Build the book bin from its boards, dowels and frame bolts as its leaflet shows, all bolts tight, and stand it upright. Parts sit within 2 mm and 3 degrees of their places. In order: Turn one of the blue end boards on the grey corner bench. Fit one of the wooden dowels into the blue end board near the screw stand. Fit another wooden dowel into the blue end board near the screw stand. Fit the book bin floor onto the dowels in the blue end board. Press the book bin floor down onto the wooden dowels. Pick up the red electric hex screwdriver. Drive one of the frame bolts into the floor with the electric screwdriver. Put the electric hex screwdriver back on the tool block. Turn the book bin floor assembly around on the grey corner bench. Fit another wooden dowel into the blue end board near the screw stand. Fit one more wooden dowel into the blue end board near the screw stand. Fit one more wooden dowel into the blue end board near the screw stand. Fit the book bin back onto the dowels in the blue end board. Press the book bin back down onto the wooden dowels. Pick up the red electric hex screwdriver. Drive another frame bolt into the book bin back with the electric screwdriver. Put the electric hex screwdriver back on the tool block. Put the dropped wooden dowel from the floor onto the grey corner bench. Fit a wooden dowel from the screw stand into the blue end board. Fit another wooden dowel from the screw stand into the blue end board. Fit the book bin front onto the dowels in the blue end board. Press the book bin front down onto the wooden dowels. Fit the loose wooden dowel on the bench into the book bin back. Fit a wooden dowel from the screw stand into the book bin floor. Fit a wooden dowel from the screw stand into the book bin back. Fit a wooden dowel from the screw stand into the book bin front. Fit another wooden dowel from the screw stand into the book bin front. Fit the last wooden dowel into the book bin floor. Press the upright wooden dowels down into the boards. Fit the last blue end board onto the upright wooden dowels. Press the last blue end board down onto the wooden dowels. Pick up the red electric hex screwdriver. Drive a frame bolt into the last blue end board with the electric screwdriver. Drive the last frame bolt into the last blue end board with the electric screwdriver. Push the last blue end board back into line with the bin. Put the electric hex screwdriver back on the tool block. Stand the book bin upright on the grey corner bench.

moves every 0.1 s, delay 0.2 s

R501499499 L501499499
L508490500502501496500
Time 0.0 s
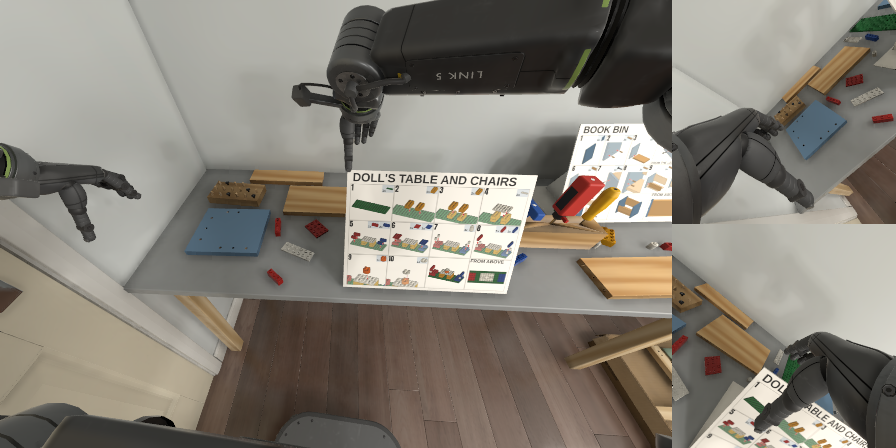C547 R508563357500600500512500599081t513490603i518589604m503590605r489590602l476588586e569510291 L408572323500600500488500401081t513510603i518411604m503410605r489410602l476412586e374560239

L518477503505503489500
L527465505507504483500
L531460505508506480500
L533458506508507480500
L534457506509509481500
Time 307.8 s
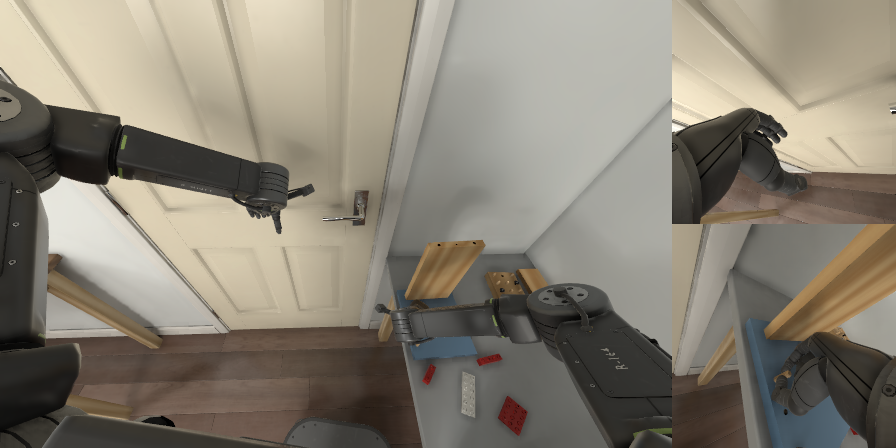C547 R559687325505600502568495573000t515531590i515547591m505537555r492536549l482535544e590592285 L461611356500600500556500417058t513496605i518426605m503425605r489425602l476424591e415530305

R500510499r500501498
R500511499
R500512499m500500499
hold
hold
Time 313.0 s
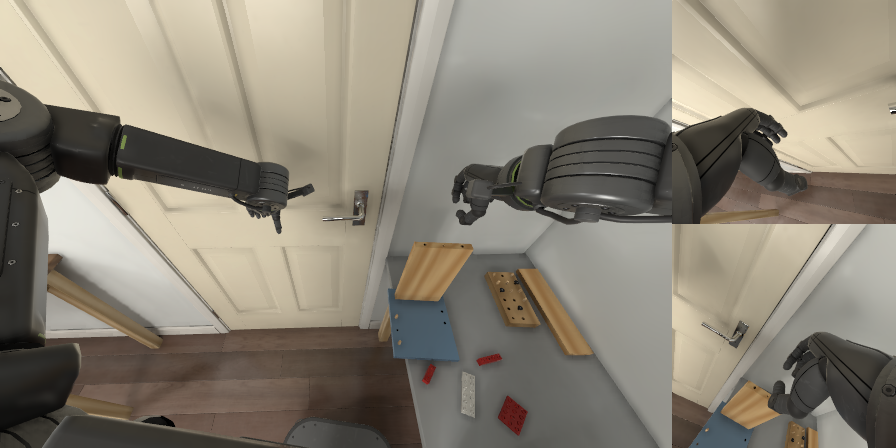C547 R552569325489598514505486599009t515524590i514555592m505536562r492533555l482533550e619521256 L461611356500600500556500417058t513496605i518426605m503425605r489425602l476424591e415530306

R508452500516484498500
R508454500517485498500
R508454500517485498500
R508454499516485499500e506509483
R507456499515485499500
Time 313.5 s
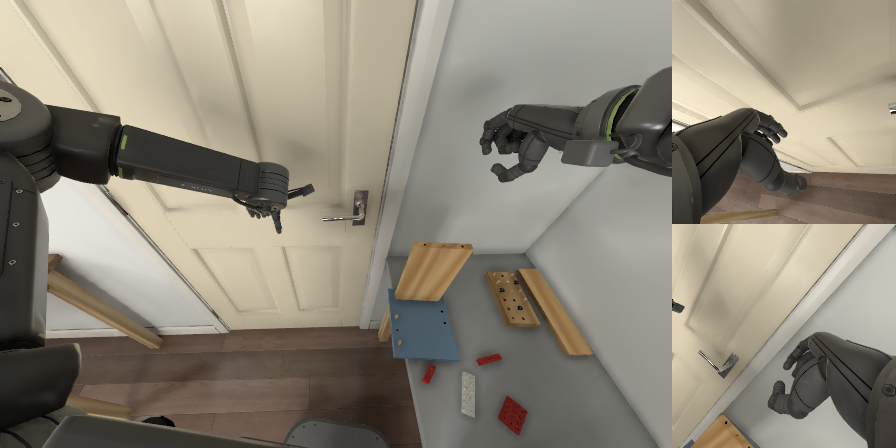C547 R556547326485593534480464591009t515524590i514555592m505536562r492533555l482533550e625527244 L461611356500600500556500417058t513496605i518426605m503425605r489425602l476424591e415530306

R505469499511489499500
hold
hold
hold
hold
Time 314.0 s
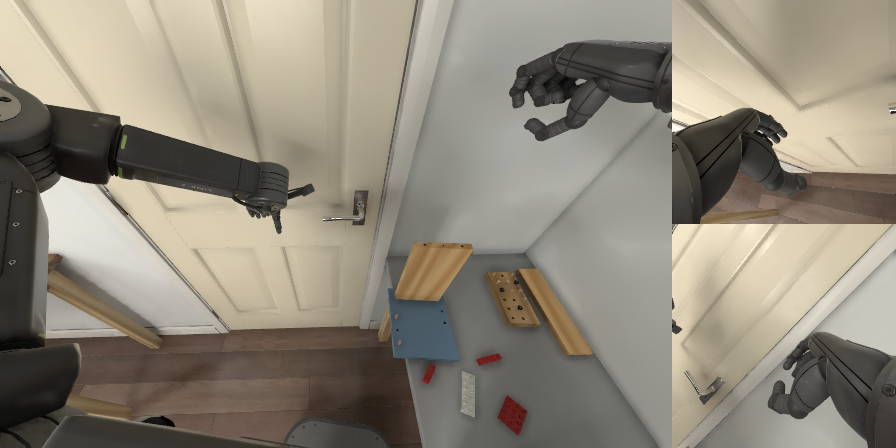C547 R558533327480587546466450580009t515524590i514555592m505536562r492533555l482533550e627530239 L461611356500600500556500417058t513496605i518426605m503425605r489425602l476424591e415530306

hold
hold
R498500498
hold
R498500498
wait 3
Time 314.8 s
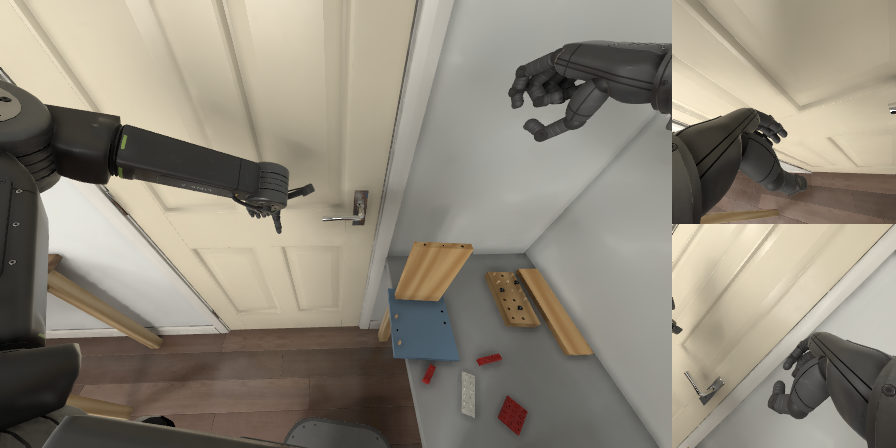C547 R558534327480587546466450580009t515524590i514555592m505536562r492533555l482533550e627530239 L461611356500600500556500417058t513496605i518426605m503425605r489425602l476424591e415530306

Rt500499501i500503501
Rt500489509i499514505m499502508r500500505l500500501
Rt499470512i499533506m498522529r498506523l501500512
Rt499454503i502543500m498556533r496537541l497517534
Rt497456491i504537494m499569519r497571529l493552533
Rt498472487i504523492m500552502r501566512l491569511
Rt499488491i502512494m500525494r498542495l494558488
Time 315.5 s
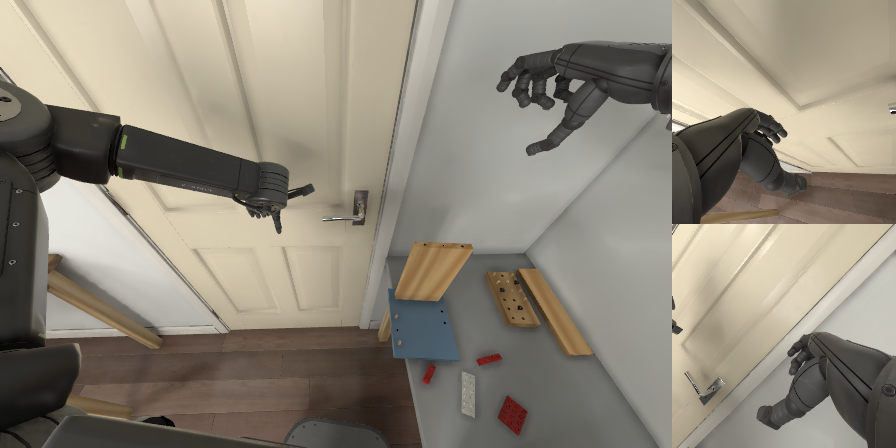C547 R558534327480587546466450580060t514497603i513585599m504555591r490539579l483532564e627530239 L461611356500600500556500417058t513496605i518426605m503425605r489425602l476424591e415530306

Rt500497495m500510495r500517492l499525485
Rr499509495l501507493
Rl500503496 B499500498
Rl500503496 B498499490
Rl499503496 B495499479
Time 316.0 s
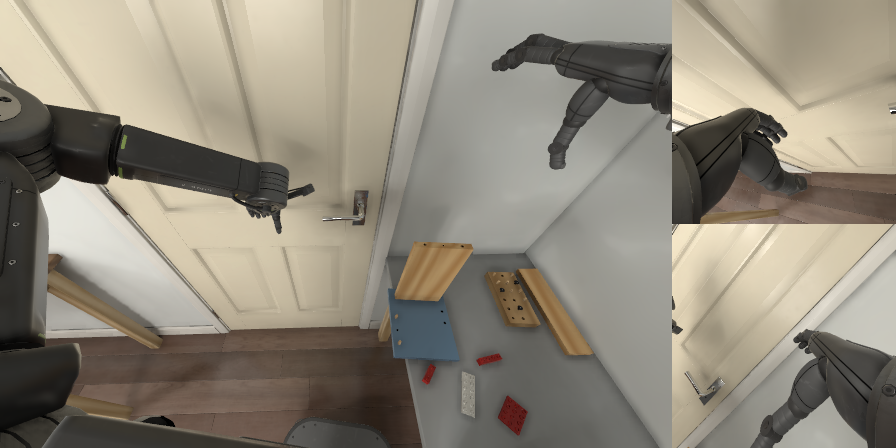C547 R558534327480587546466450580081t513469589i517610590m503610591r489610589l475602574e627530239 L461611356500600500556500417058t513496605i518426605m503425605r489425602l476424591e415530306

B492498469
B490498459
B488497450
B485497442
B483497435
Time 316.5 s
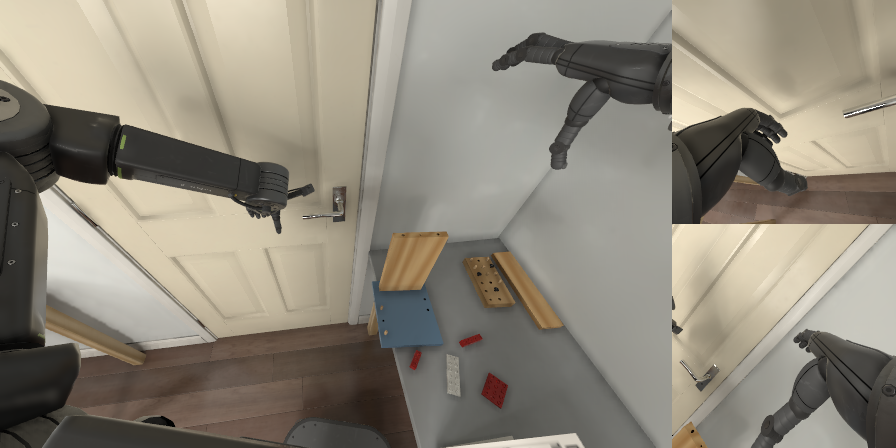C547 R558533326480587546466450580081t513469588i517610590m503610590r489611588l474604571e626530241 L461611356500600500556500417058t513496605i518426605m503425605r489425602l476424591e413530304

B482496429
B481496425
B481496422
B480496421
B480496421
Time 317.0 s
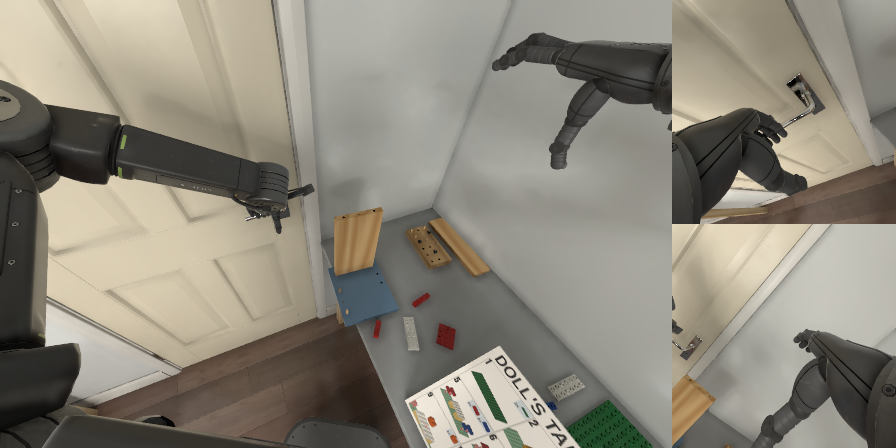C547 R558534326480587546466450580081t513469588i517610590m503610590r489611588l474604571e626530243 L461611356500600500556500417058t513496605i518426605m503425605r489425602l476424591e412530304

B481496422
B483497426
R496500502 B484497432
B485497439
B486497446
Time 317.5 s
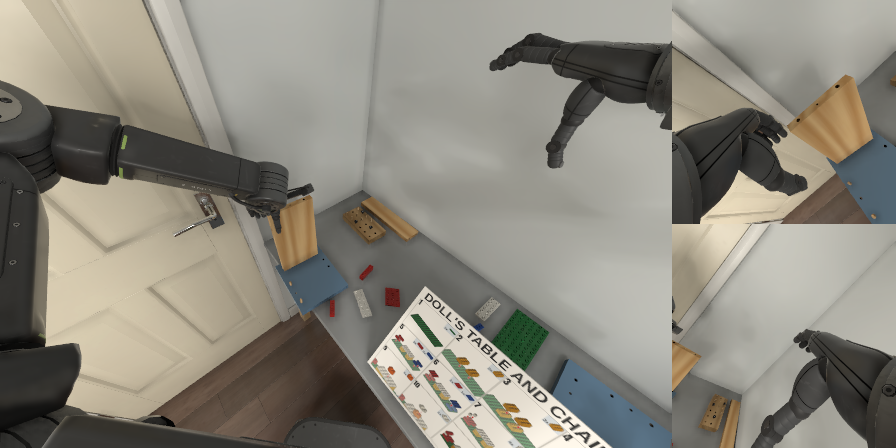C547 R557534327480587546466450580081t513469588i517610590m503610590r489611588l474605571e625530244 L460611357500600500556500417058t513496605i518426605m503425605r489425602l476424591e411530305

B488498454
B490498464
B493498474
B496499485
B498499493
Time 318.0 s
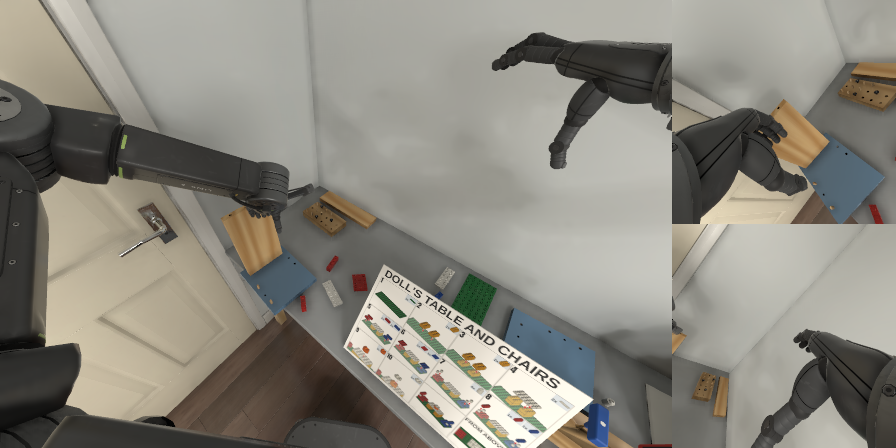C547 R558533327480587546466450579081t513469588i517610590m503610590r489611588l474605570e626530241 L461611356500600500556500417058t513496605i518426605m503425605r489425602l476424591e413530306

B500498493
B500496484
B499494473
B498491462
B498488453
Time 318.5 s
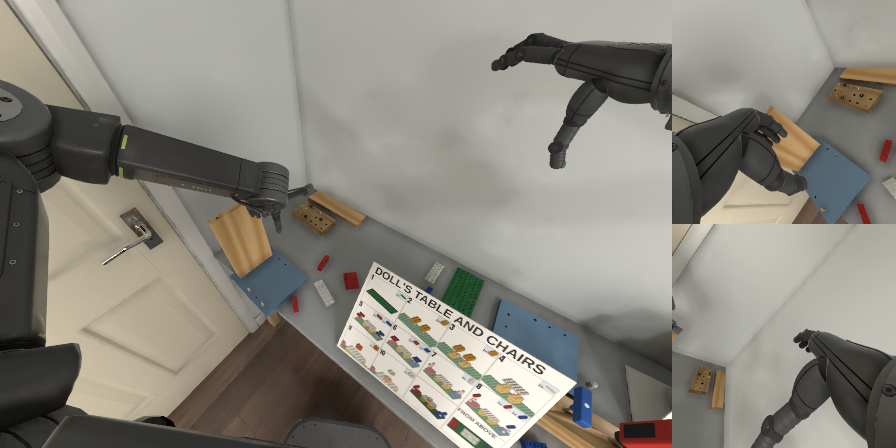C547 R558533327481587546466451580081t513469588i517610590m503610590r489611588l474605570e627530239 L461611356501600500556500417058t513496605i518426605m503425605r489425602l476424591e414530304

B498486445
B498485438
B497484431
B497482427
B497481424
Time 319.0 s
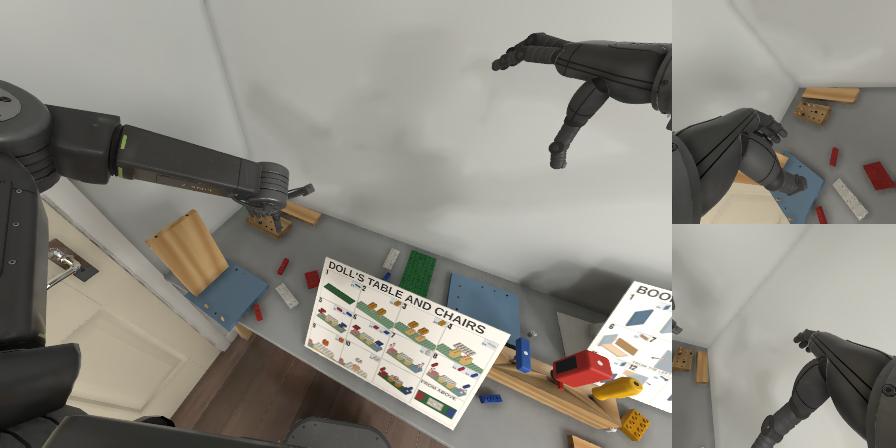C547 R558533327480587546466450580081t513469588i517610590m503610590r489611588l474605570e625530242 L461611356500600500556500417058t513496605i518426605m503425605r489425602l476424591e411530303

B496481422
B496481421
B496482422
B497482425
B497483429
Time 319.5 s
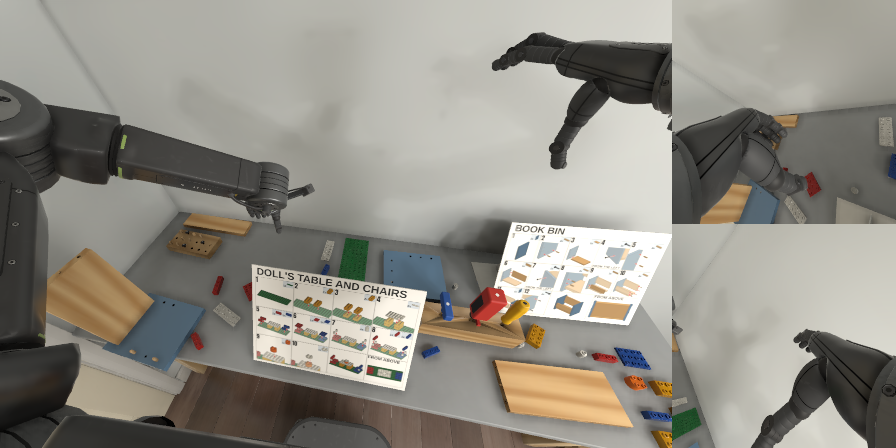C547 R558533326480587546466450580081t513469588i517610590m503610590r489611588l474605570e625530242 L461611356500600500556500417058t513496605i518426605m503425605r489425602l476424591e411530303

B497484435
B497486442
B498488450
B499490458
B499492468
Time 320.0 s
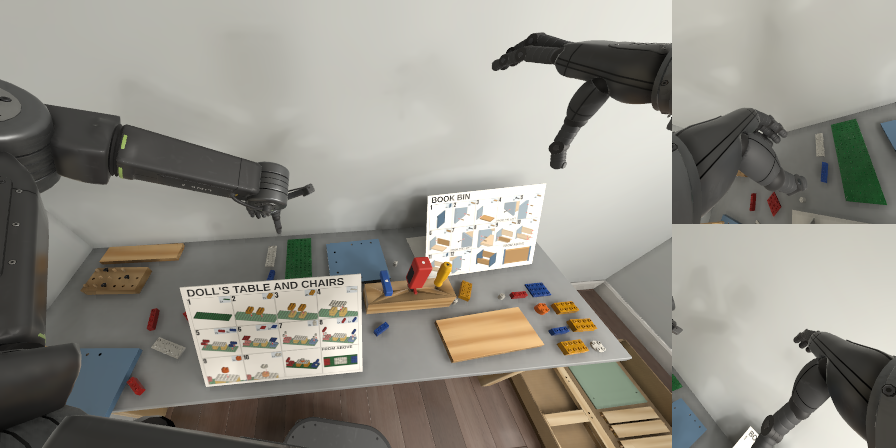C547 R558534326480587546466450580081t513469588i517610590m503610590r489611588l474605570e625530241 L461611356500600500556500417058t513496605i518426605m503425605r489425602l476424591e412530304

B499495478
B500498489
hold
hold
hold
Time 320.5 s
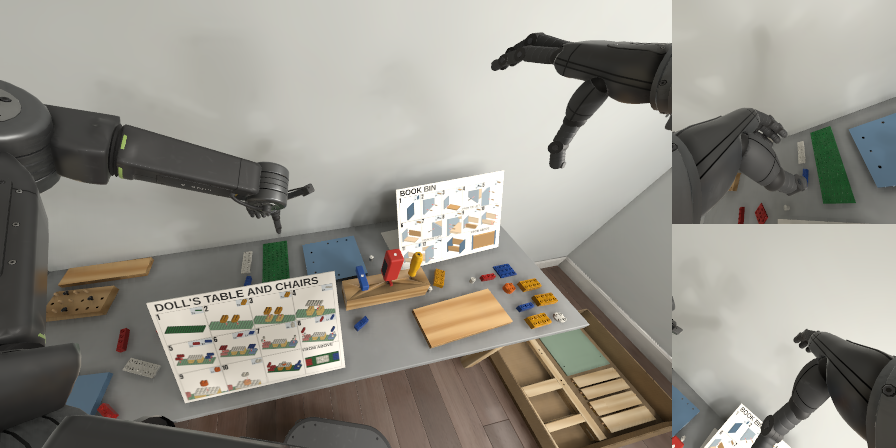C547 R558534327480587546466450580081t513469588i517610590m503610590r489611588l474605570e626530239 L460611356500600500556500417058t513496605i518426605m503425605r489425602l476424591e414530306

hold
hold
R506520499498501499500
R510540499496501499500
R514555500495501498500
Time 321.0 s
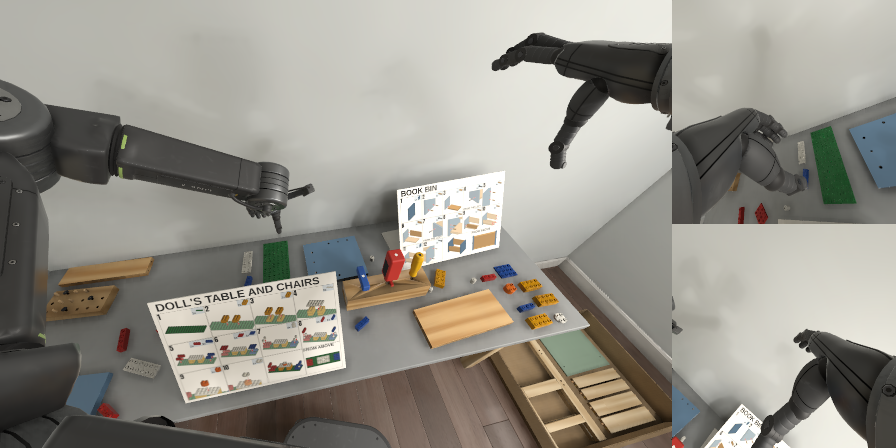C547 R558534327480587546466450580081t513469588i517610590m503610590r489611588l474605570e627530239 L461611356500600500556500417058t513496605i518426605m503425605r489425602l476424591e415530306

R515559500494501498500
R516559499494502498500 L500499498
R516559499494502498500
R515559499494502498500
R515559499494502497500
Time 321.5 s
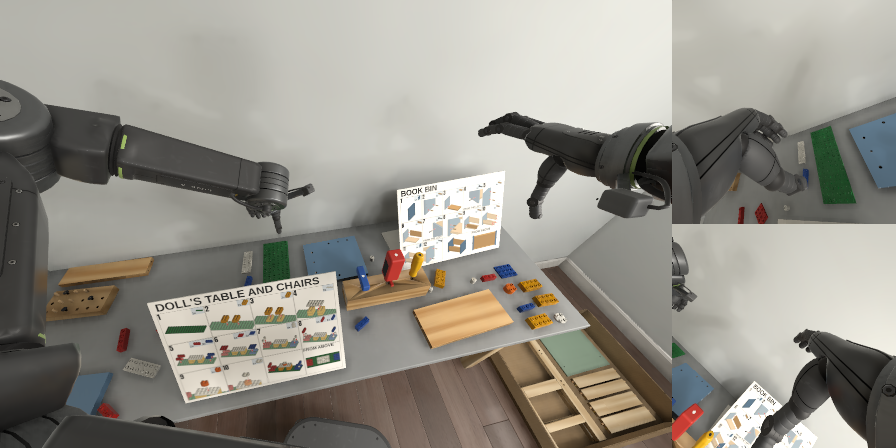C547 R564558327483591539466458584081t513469588i517610590m503611590r489611588l474605570e629540236 L461611356500600500556500417058t513496605i518426605m503425605r489425602l476424591e414530306

R515559499494501497500
R515559499494501497500 L499499499
R516559499494502498500
R516559499494502498500 L500499498
R515558499495502498500
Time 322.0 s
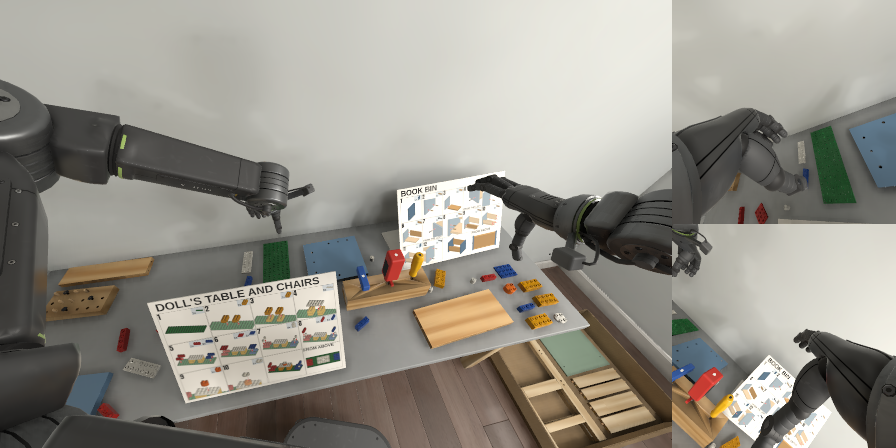C547 R572584327487594531467466588081t513469588i517610590m503611590r489611588l474605570e631549233 L461611356500600500556500417058t513496605i518426605m503425605r489425602l476424591e414530306

R515559500495502498500
R515559500494502498500e499509512 L499499498e501502501
R515559500494502497500
R516559499494501497500
R515558499495501498500
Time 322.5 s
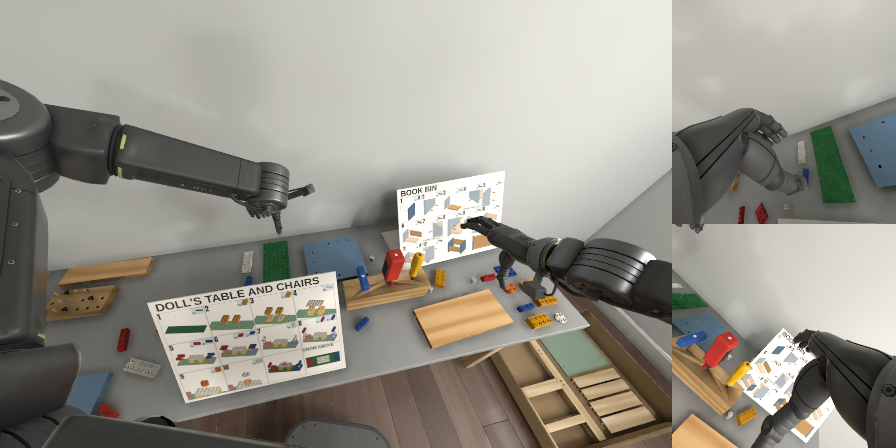C547 R579611327491597523469475592081t513469588i517610590m503611590r489611588l474605570e631552235 L461610355500600500556500417058t513496605i518426605m503425605r489425602l476424591e414530306

R515559499494502498500
R515559499494502498500e495520520
R515559499494502497500
R516559500495502497500 L499499498
R516558500495502497500e492530516
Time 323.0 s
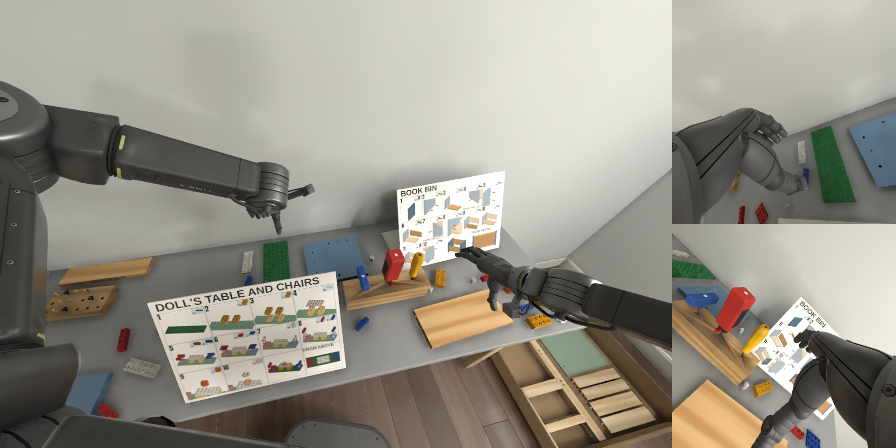C547 R586637327494599514470485594081t513469588i517610590m503611590r489611588l474605570e629558243 L461610355500600500556500417058t513496605i518426605m503425605r489425602l476424591e414530305

R516558500495502498500e490534515
R515559499495502498500e488536514
R516559500495502498500e486535515 L500499498
R516559500495502497500e483534519
R515555500495502497500e481530522
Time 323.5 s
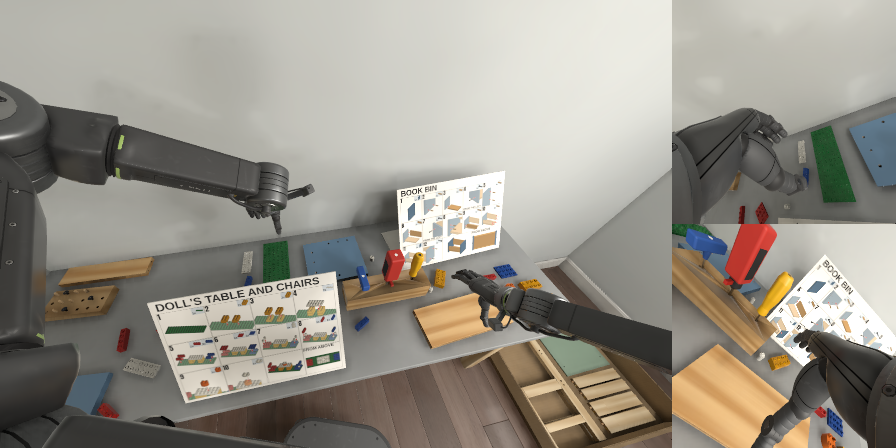C547 R592661327497600507472493596081t513469588i517610590m503611590r489611588l474605570e626571250 L461610355500600500556500417058t513496605i518426605m503425605r489425602l476424591e414530305

R510537500e486520516
R505518500e492510509
R501504500500500499500e497504504 L499499499501501500500
Re499500501
hold
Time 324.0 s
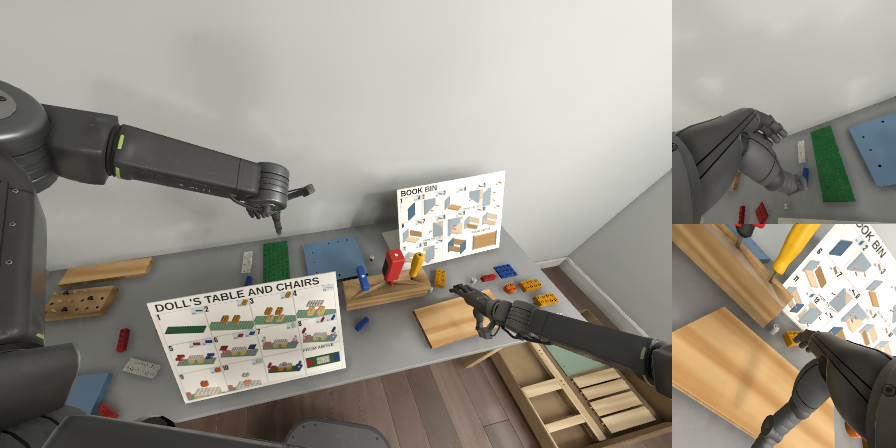C547 R598681327500600500474500596081t513469588i517610590m503611590r489611588l474605570e620582257 L461610355500600500556500417058t513496605i518426605m503425605r489425602l476424591e414530305

L499500499500500500500
R500501500 L499500499
R500514499
R500527499
R499531499
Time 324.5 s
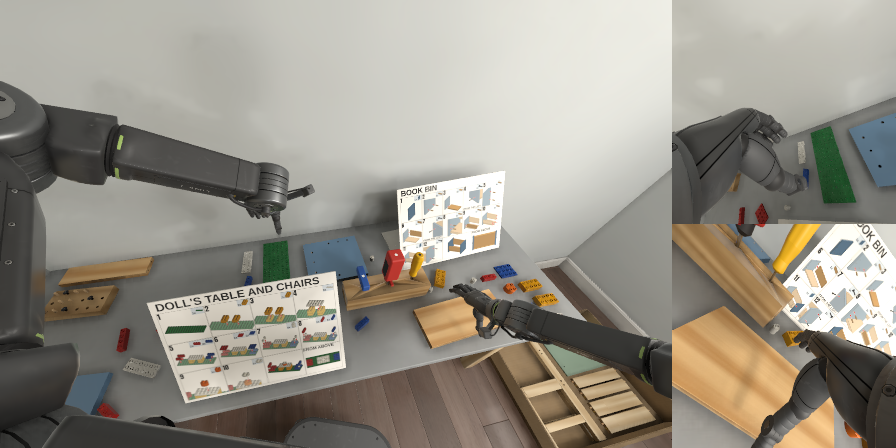C547 R598682327500600500473500596081t513469588i517610590m503611590r489611588l474605570e619582257 L461610355500600501555501417058t513496605i518426605m503425605r489425602l476424591e414530305

R500527499
R500518496
R501510491500501500500
R502504483t501500500
R503502474500502500500t502500501
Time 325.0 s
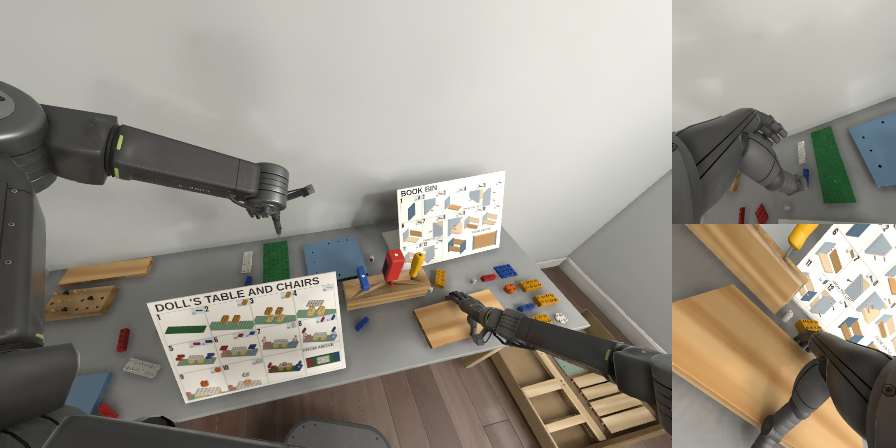C547 R599692327500600500473500596081t513469588i517610590m503611590r489611588l474605570e614590260 L461610355500600501555500417058t513496605i518426605m503425605r489425602l476424591e414530305

R505501467500503500500
R506500463500504500500i501497502m500500501
R507500463500504500500t500500501r500499500e507508457
R507500465500504500500i501496503e504507459
R506500470t499500500e503505467
